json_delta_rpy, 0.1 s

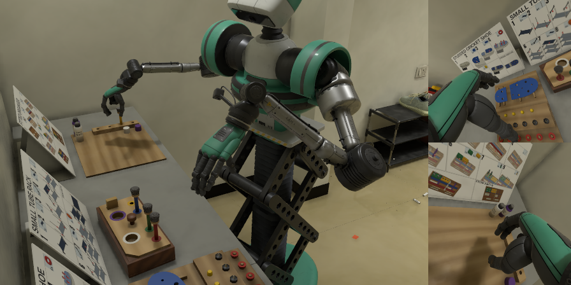R 289 -617 160, 0 -1 -100, 58 -82 1, 40, tips 15 19 125, 24 74 125, 6 75 126, -10 41 66, -21 39 60. L 456 229 314, 0 0 -100, -100 0 0, 96, tips 15 12 123, 21 -106 124, 4 -106 125, -13 -107 122, -28 -104 102. Base. Camera 995 864 844, -57 -68 -46, -76 65 -1

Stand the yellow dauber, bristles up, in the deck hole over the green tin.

{"right": {"position": {"x": -13.6, "y": -20.3, "z": -2.4}}}
